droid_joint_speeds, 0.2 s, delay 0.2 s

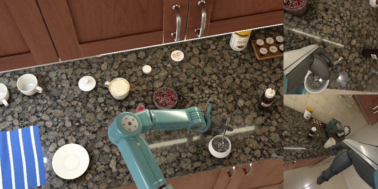R joints 121 14 -83 101 -101 96 -94, 463 1 286, 0 0 -100, 100 0 0, 96, tips 15 -12 123, 21 106 124, 4 106 125. L joints -54 115 40 113 90 -33 145, 512 265 69, 40 -81 -44, -15 -53 84, 48, tips 15 -17 124, 21 -81 125, 4 -81 125. Torso joints 316. Camera -174 126 1579, 37 29 -88, 57 -82 -4

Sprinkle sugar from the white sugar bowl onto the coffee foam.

[0.00, 0.00, 0.00, -0.01, 0.00, 0.00, -0.01, 0.00, 0.000, 0.000, 0.000, 0.000, 0.000, 0.000, 0.000, 0.000, 0.000, -0.28, -0.06, 0.27, -0.29, 0.77, -0.08, -0.83, 0.77, 0.005, -0.057, -0.015, 0.000, 0.026, -0.010, 0.000, -0.001, -0.005, 0.000]
